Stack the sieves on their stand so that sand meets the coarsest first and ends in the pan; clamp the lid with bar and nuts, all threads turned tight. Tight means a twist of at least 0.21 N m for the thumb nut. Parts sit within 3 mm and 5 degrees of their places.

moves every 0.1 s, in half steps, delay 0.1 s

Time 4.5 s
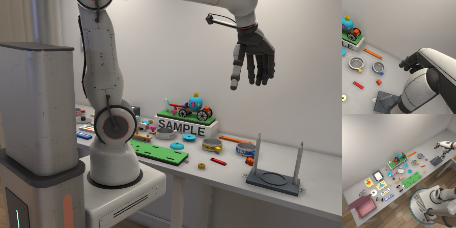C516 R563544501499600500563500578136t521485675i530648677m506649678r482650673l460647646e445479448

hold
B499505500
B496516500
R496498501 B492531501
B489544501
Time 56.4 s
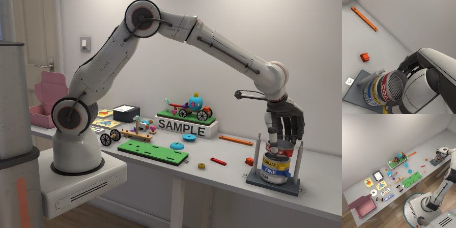C516 R597597490516598491556499583086t521512677i530620678m506620678r483613673l461616655e476495467

R495498503
hold
hold
hold
R496502501498500500500
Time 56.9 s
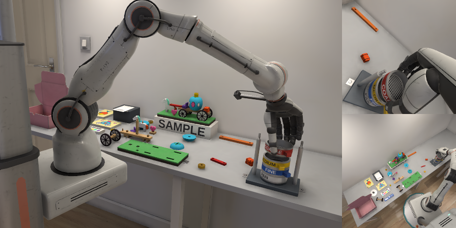C516 R597597491516598491556499583086t521512677i530620678m506620678r483613673l461616655e476495467

R496506499
R496508499498500499500
R496508499
R496508501
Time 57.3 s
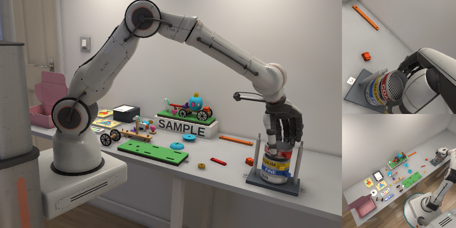C516 R596599490516598489556500583086t521512677i530620678m506620678r483613673l461616655e476495467

R498508500
R498508500
R496508501
R496506501
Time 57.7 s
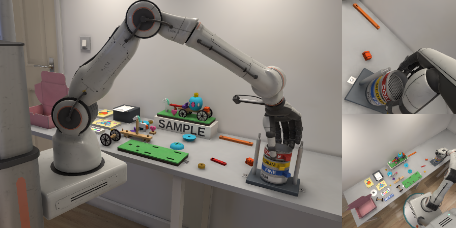C516 R596602490516598489556500583086t521512677i530620678m506620678r483613673l461616655e476496467

R498506500
R498504500
R498502499
hold
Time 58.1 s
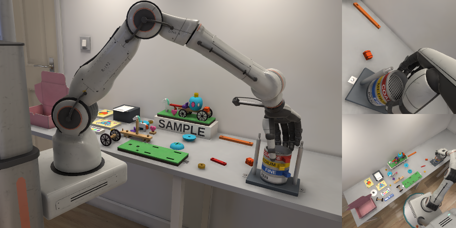C516 R596603491516598489556500583086t521512677i530620678m506620678r483613673l461616655e477496467

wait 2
R498498500t501511500i500494500m500495500
Rt500502500i500499500m500499500
R498496500t500499500i500501500m500501500r500501500l500501500
R498494500t500499500i500502500m500502500r500502500l500502500
R498490500t500499500i500502500m500502500r500503500l500503500
R498484500t500498500i500503500m500503500r500504500l500503500
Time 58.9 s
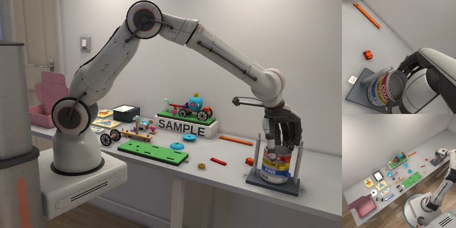C516 R596603490516598489556500583090t521510677i530622678m506621678r483614673l461617655e477496467

R498472499t500493500i500507500m500507500r500511500l501506500
R498462499t500488500i500512500m500512500r500519500l501513498
R496464499m500511500r500517500l501512497
R496474501l500509497
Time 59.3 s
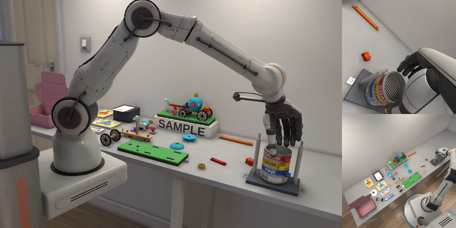C516 R596597490516598489556500583109t521501677i530631678m506631678r482630673l461629654e474494467

R498486500i499502500l499506498
hold
hold
hold
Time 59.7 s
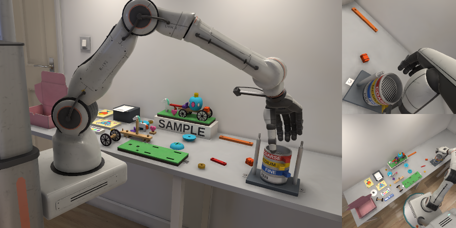C516 R596594490516598489556500583117t521497677i530635678m506635678r482636673l461636651e474494467

hold
Rm500499499
Rt500497500i498504500m500481497r500490499l500498501
Rt500492500i495509500m501444474r500457489l503474505
Rt500489499i493511499m502434447r502429458l508434491
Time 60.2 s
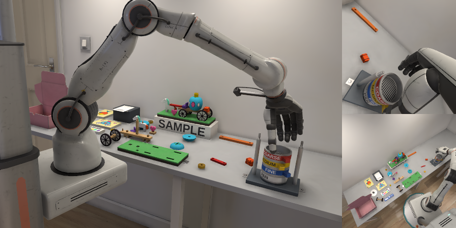C516 R596594490516598489556500583111t521494677i527640678m506611673r482621671l461631654e474494467

Rt500491498i494508498m503453438r503437433l510421454
Rm502480459r503466440l506448432
Rm501495484l502484448
Rm500498491l499502475
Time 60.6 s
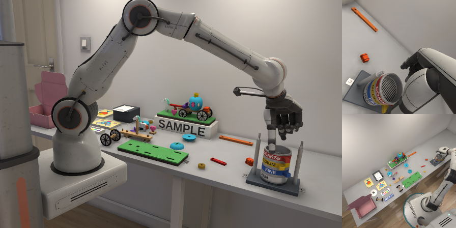C516 R596594490516598489556500583098t521485675i522646677m509562612r485557602l470553593e474494467

Rt500499500r500500497l501501496
Rm500500495r500500497l501500497
Rr500500497l501500498
Rr500500497
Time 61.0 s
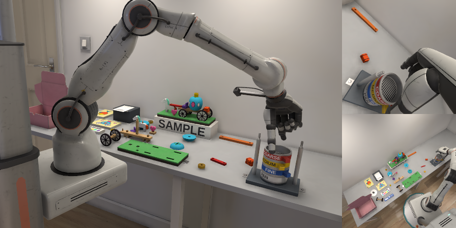C516 R596594490516598489556500583099t521484675i522647677m508562606r486557597l470555586e474494467

Rr500500497l500501498
R496490501t500505501i500494501r500500497
R496476501t500511501i500488501
R487462507500498500500t500512501i500488500
R473454517500496500500t500513500i500492499
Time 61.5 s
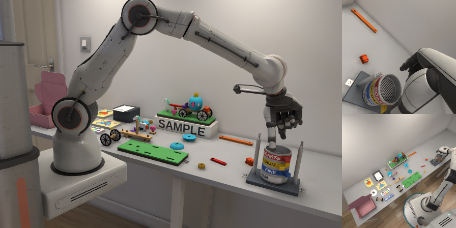C516 R596590491516598489555500583082t521494676i522634679m508562606r486557595l470556584e472493467

R452464531500494502500t500512500i500493499
R429484547500490502500t500513500i500489500
R413502557499486504500t500513500i500488500
R408506561499486504500t500512500i500487500
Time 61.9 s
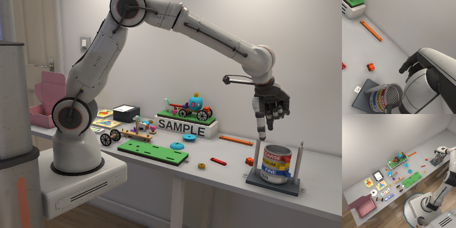C516 R582586500516598490549501587061t521510677i522622678m508562606r486557595l470556584e462487470

R408508561501486504500t500511499i499488494
R409510562501486504500t500509495i500488488
R409510562501486504500t500510489i501488481
R409510562501486504500t501509484i502490484
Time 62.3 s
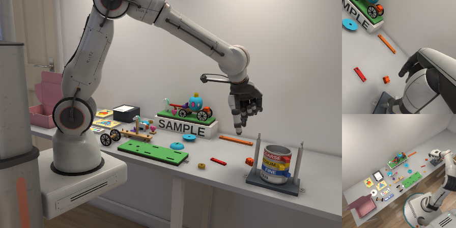C516 R562588514516598492540501592039t521523672i522605666m508562606r486557595l470556584e449482472

R408510561501486504500t500504490i501496491
R408510561501484506500t501504489i501498497
R411510562501486506500t501507493i498505511r500500499
R411510562501486504500t502510493i499503513m500500497r500501497l501500498
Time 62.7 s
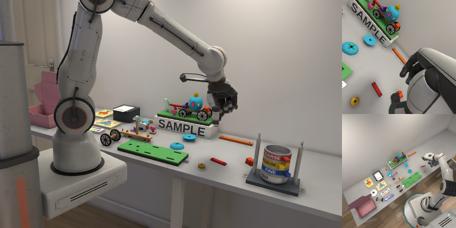C516 R543591527514599493530502595029t523531657i523601659m509562606r486557595l470556584e439480472

R409510562501486504500t501503498i501498497m501500500r500500499l501500500
R410510560501486506500t499499503i501495493m500500499r500500499
R411510562501486506500t500502502i502491489m500500496r500501496l500501497
R411510562501486504500t500499500i500503498m500500501r500500501l500500501
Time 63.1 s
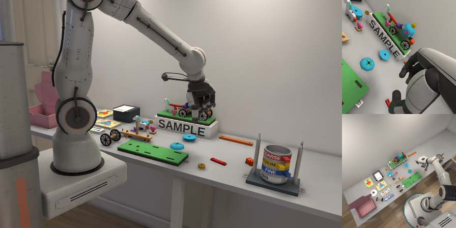C516 R523593541513599494520503598024t523535657i523598658m509562604r486557592l470556583e431479471

R409510562501484504500t500498500i500503500m500500502r500500501
R411510562501484504500t500497499i499503500l500500502
R411510562503486505500t500499499l500500501
R409510562503486505500
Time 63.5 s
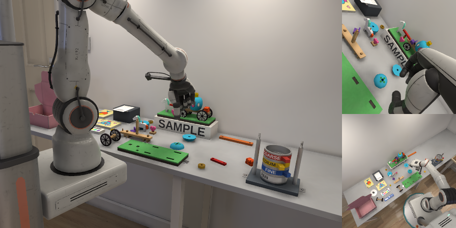C516 R503596555512599495509504600026t523534655i523600657m509562605r486557594l469556584e426478470

R410508560503486503500
R409508562501486504500
R409508562501486506500l501500500
R411510564503486505500
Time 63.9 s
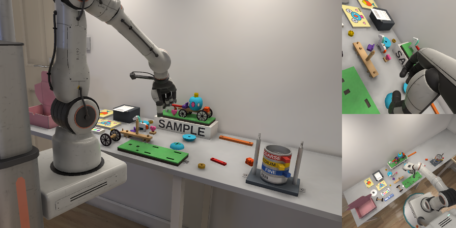C516 R483598568510599496498504600026t523534655i523600657m509562605r486557594l469556585e425478470

R411510562503486505500
R411508562503486505500
R412506561503486503500
R409508564503486503500
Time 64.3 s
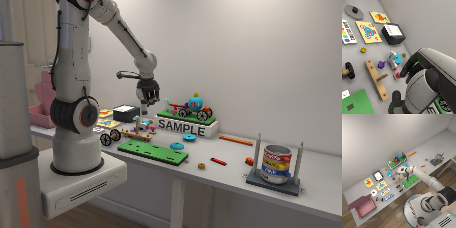C516 R464600582509600497488504599026t523534655i523599657m509562605r486557594l470556585e427478474

R409508564503486505500
R411508562503486505500
R411508562503486505500
R409508564503486505500
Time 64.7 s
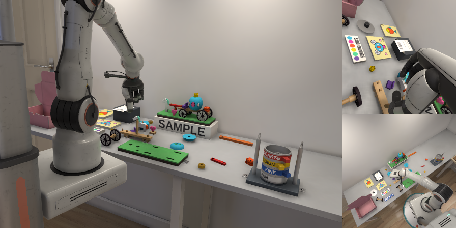C516 R444603595507600498477504597026t523534655i523599657m509562605r486557594l470556585e428480482

R411506564501486506500
R411506562501486504500
R411508562503486503500
R411508562503486505500
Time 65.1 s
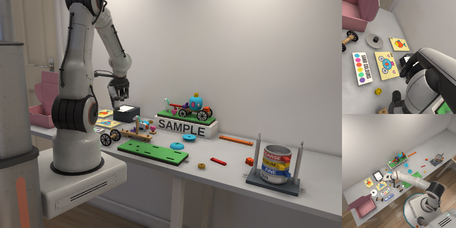C516 R424605609506600498467504594026t523534655i523599657m509562605r486557594l470556585e427482494

R409506564503486505500
R411506564503486505500
R411506564503486505500
R411506564503486505500
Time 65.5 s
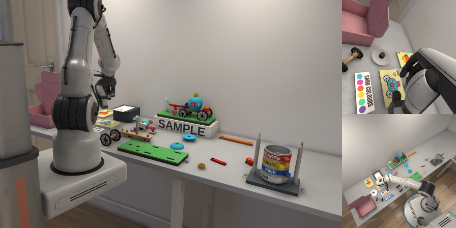C516 R405607623504600499457503590026t523534655i523599657m509562605r486557594l470556585e423487507

R411508562503486505500
R411510562503486505500
R418518558503488505500
R432532550503490503500
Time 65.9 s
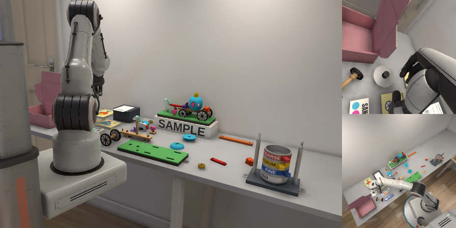C516 R386611635502600499448502585026t523534655i523599657m509562605r486557594l470556585e417495520

R450548538503492503500
R465560525
R483560515503498503500
R493548506
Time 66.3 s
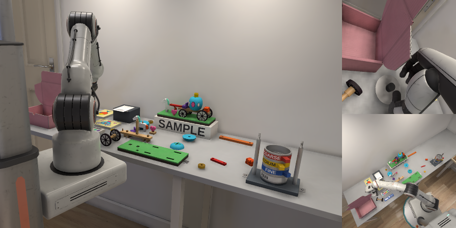C516 R377623641501600499444502583026t523534655i523599657m509562605r486557594l470556585e414504529

R500528502
R502512500
R502500500
hold
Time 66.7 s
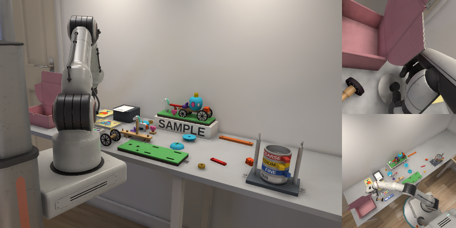C516 R377627642500600500444500583026t523534655i523599657m509562605r486557594l470556585e414506531

hold
hold
hold
R503498497
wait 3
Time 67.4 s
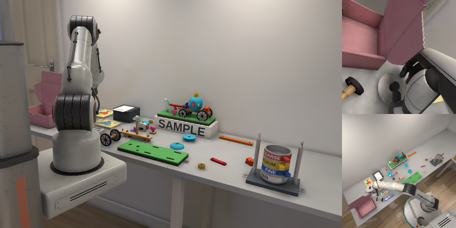C516 R377627642500600500444500583026t523534655i523599657m509562605r486557594l470556585e414506531

R503510495t501507500i501494500
R505522495t501512500i501488500
R503528495t501512500i502488500
R500524498t500508500i501488500
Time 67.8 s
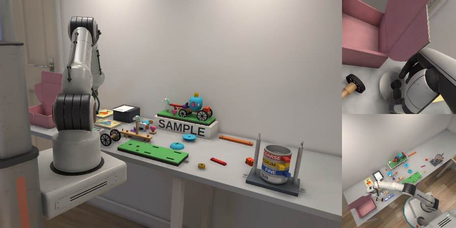C516 R378631641500600500444500583011t524544655i525590657m509562605r486557594l470556585e414507532

R500514498t500501500i501494500
Rt500495499i501497498m500500499r500500499l500500499
Rt500500497i501494496m500500496r500500496l500500496
Rt501505496i502492495m500500495l501500496
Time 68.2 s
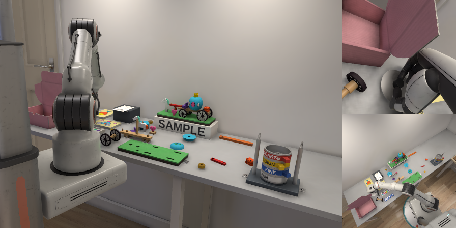C516 R378633641500600500444500583011t524542654i526586656m509562604r486557592l470556583e414508533

Rt501507497i501494497m500500495r500500496l501501496
Rt501511497i501491497m500500495r500500496l501501496
Rm500500496r500501496
Rm500500496r500501496l501501497
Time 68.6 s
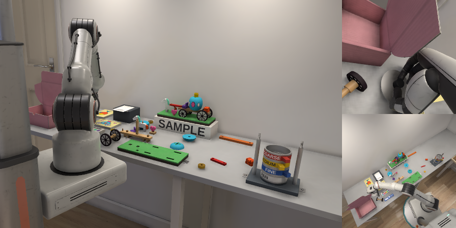C516 R378633641500600500444500583009t524543654i525584656m509562597r486557587l470557578e414508533

R501494498i502490497m500500496r500501496l500501497
R501482498t502510497i502490496m500500496r500501496l500501497
R503466495m500500496r500501496l500501497
R510444491m500501496l500501497
